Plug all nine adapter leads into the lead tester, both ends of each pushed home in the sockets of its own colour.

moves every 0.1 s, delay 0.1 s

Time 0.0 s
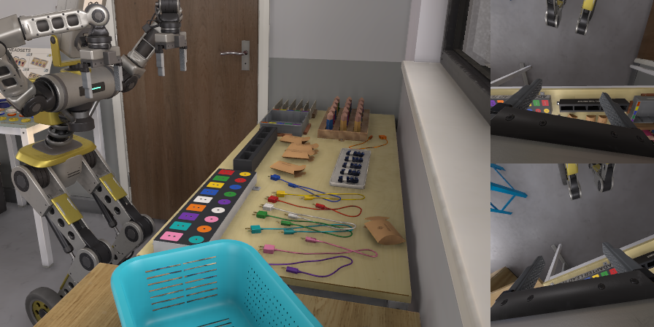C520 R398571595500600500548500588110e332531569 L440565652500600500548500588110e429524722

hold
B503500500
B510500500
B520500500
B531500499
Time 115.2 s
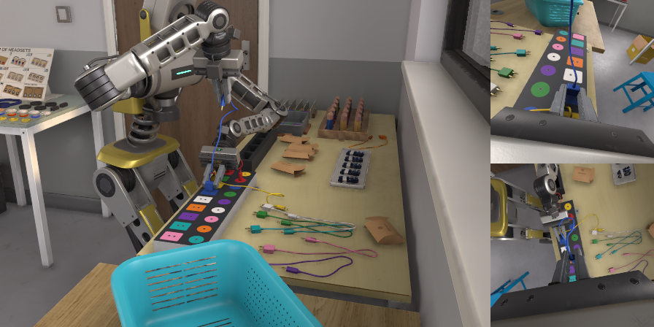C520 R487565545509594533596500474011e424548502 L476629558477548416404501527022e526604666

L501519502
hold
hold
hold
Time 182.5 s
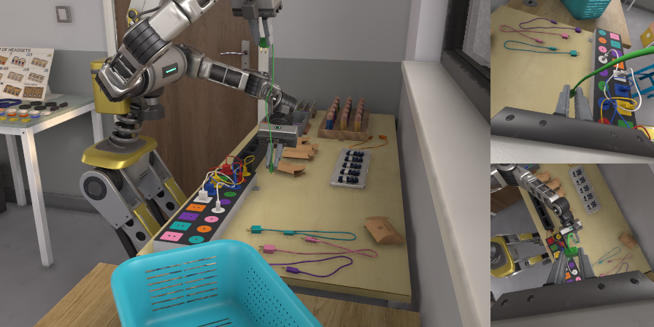C520 R511532556520591537588500453022e447526518 L517615562479565427403498526011e513580672

R460524489498493501500 L452480487502500498500
R455528488498492502500 L447487486
R453528488498492502500 L450499487501501499500
R454528489497492502500 L465516492
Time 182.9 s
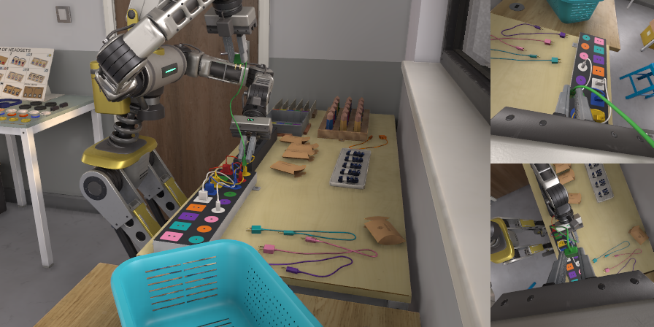C520 R494543551515592535592500462022e435534508 L497609557481567429403500526011e514573669

R457527489497493501500 L483527496
R464523490498494501500 L495526499
R471517492499494502500 L499518499
R479512495499496501500 L500509500
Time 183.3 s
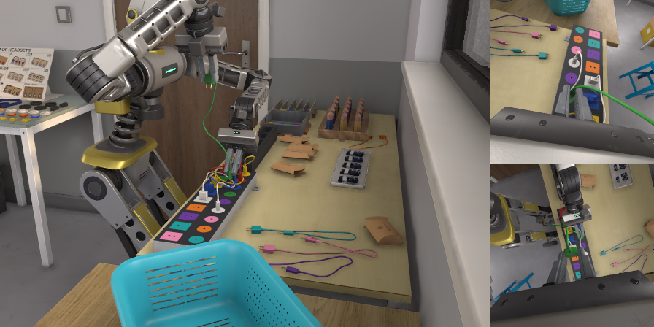C520 R477553547511594534596499471022e420543503 L490619555480567429404500526011e512577666

R487508497499498501500
R494504499
hold
hold
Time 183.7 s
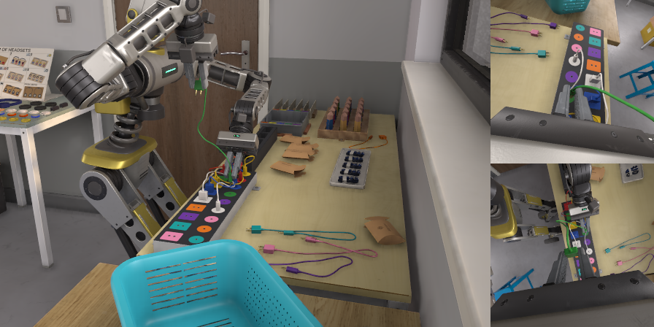C520 R472556545509594533596500474022e414546502 L490620555480567429404500526011e511578665

hold
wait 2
L501500499
hold
hold
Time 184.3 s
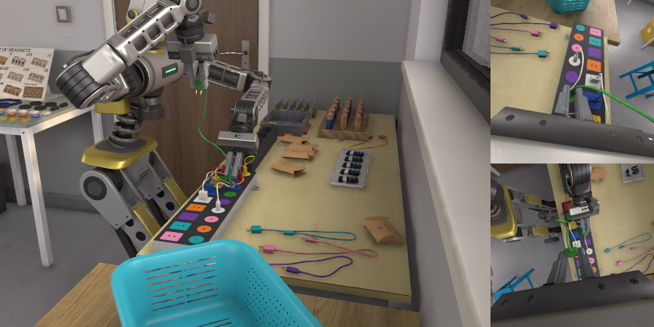C520 R472556545509594533596500474022e414546502 L490620555480567429404500526011e511578665

hold
L494503498
L490507497
L490509497
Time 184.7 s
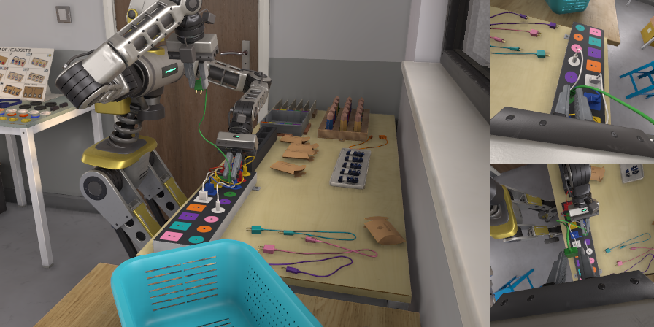C520 R472556545509594533596500474022e414546502 L489621554480567429404500527011e511578665

L494509499
L497508500
L499507500
L500506500
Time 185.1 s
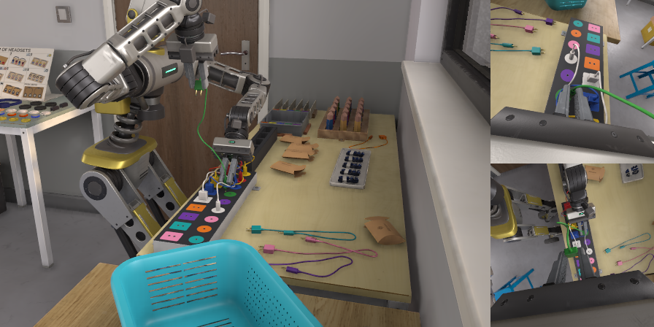C520 R472556545509594533596500474022e414546502 L487625554480567429404500526011e510581664

L500505500
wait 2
L500501500
L501499500
L503498498
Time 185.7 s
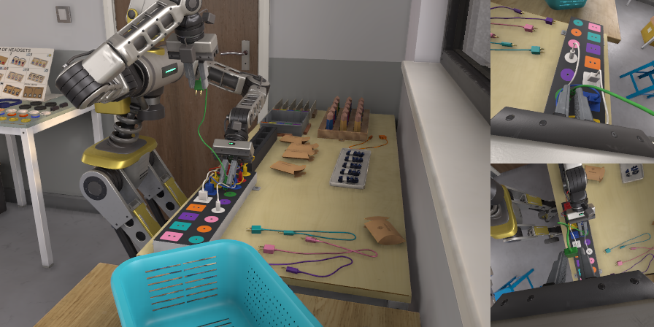C520 R472556545509594533596500474022e414546502 L487626554480567428404500526011e510581664

L506498496
L509499494
L513500492
L513500492
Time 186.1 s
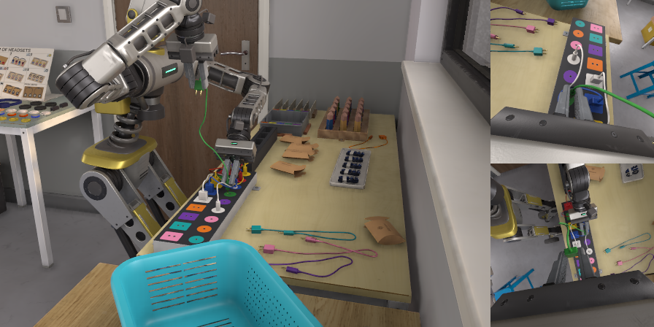C520 R472556545509594533596500474022e414546502 L489625552480567429404500526011e510581663

L512500492
L510500494
L506500497
L498499503
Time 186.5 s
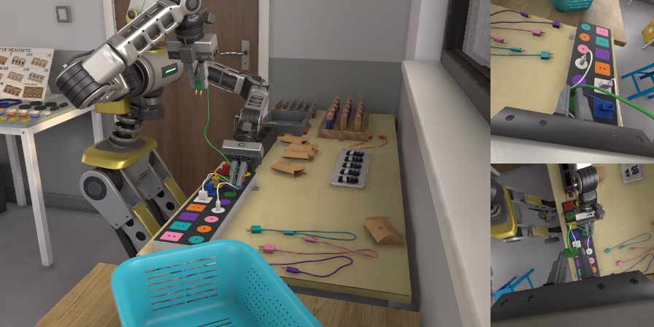C520 R472556545509594533596500474022e414546502 L494625549480567429404500527011e509581660

L491498508
L490498511
L492499510
L495499506
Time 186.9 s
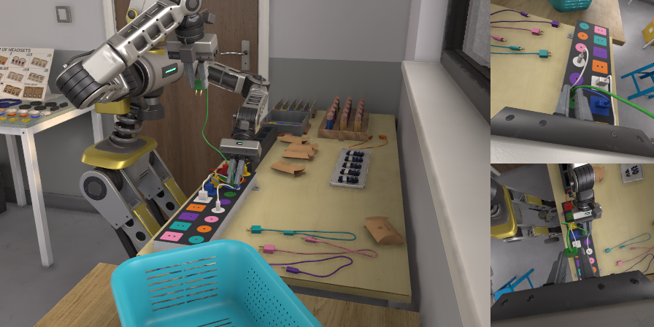C520 R472556545509594533596500474022e414546502 L491624552481567429404500526011e510581663

hold
hold
L500500500
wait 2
L499502500
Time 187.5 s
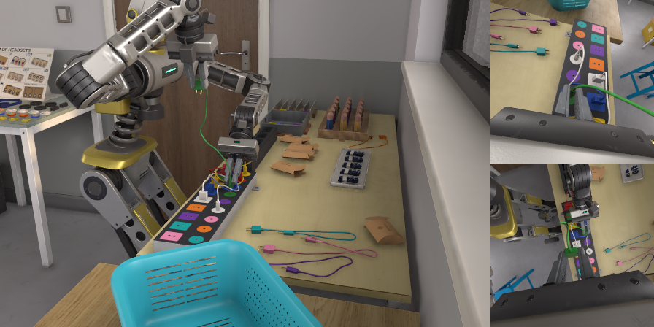C520 R472556545509594533596500474022e414546502 L490624554480567429404500526011e510580664

L499503500
L499504500
L500505499
L500505499
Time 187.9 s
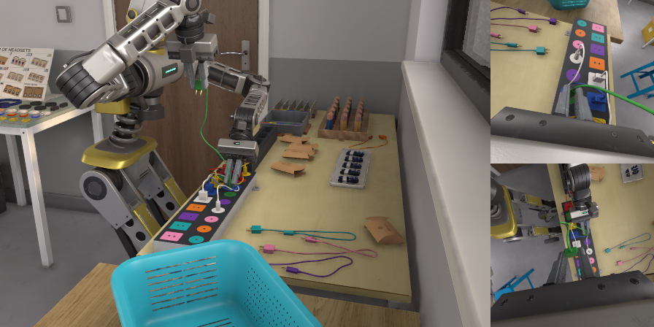C520 R472556545509594533596500474022e414546502 L490626553480567429404500526011e510581664

L499506499
L500506500
L500507501
hold
